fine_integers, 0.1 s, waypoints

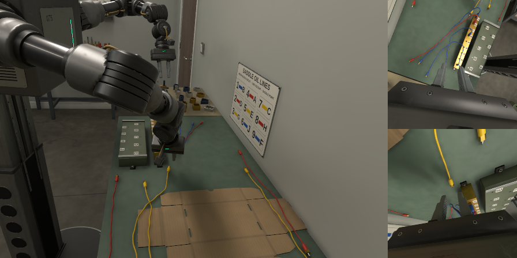R 497 -61 977, 2 50 -86, -100 5 0, 26. L 442 324 1185, 14 -38 -91, -94 -34 -1, 27. Base. Camera 528 -860 1496, 6 89 -44, 100 -2 9
49715,-6133,97657,-18724,19640,5066,2582,44245,32387,118454,23418,-16437,5048,2716,0,0,0

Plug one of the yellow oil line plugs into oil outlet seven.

49726,-5633,96157,-18261,19018,5883,3082,44306,32310,118409,23286,-16574,5036,2716,-8,0,9
